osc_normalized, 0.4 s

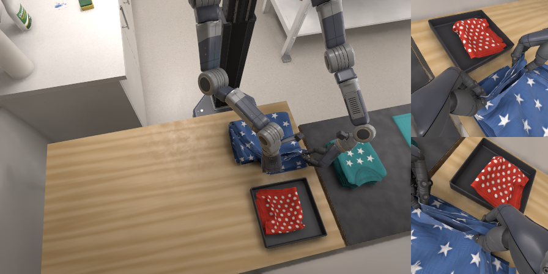R 576 -20 875, -37 23 -90, 92 -1 -38, 0, tips 14 45 123, 22 58 127, 4 59 125, -13 53 121, -28 86 110. L 586 122 875, -52 -51 -68, -85 38 36, 0, tips 16 -41 124, 22 -53 126, 3 -52 126, -13 -54 123, -30 -56 112. Base. Camera 822 -384 1852, -39 10 -92, 23 97 1

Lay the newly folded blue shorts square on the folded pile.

[0.000, 0.000, 0.000, 0.000, 0.000, 0.000, -0.61, -0.008, -0.294, 0.032, 0.000, 0.226, 0.004, -0.001, 0.159, 0.004, 0.000, 0.149, -0.009, -0.001, 0.036, -0.013, 0.000, 0.000, 0.000, 0.000, 0.000, 0.000, -0.62, -0.009, 0.292, 0.030, 0.001, -0.236, 0.003, 0.003, -0.189, -0.008, 0.011, -0.153, -0.014, 0.015, -0.153, -0.027, 0.000, 0.000, 0.000]
